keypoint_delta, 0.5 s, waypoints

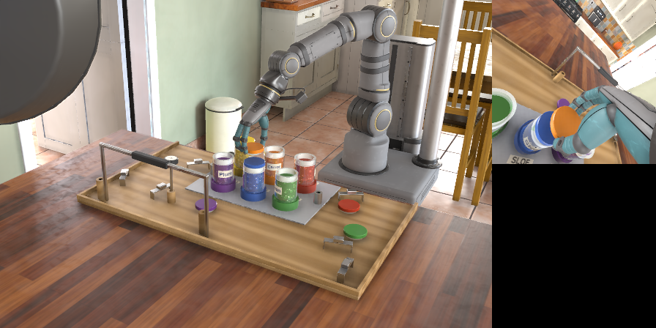R 26 553 1300, 0 100 -1, -77 -1 -63, 46, tips 13 9 104, 20 68 105, 5 68 105. Base. Camera 705, 1 42 91, 100 -2 0

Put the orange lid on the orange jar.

R558523588490500492513501510t501518497i499490499m500491498 B500500500
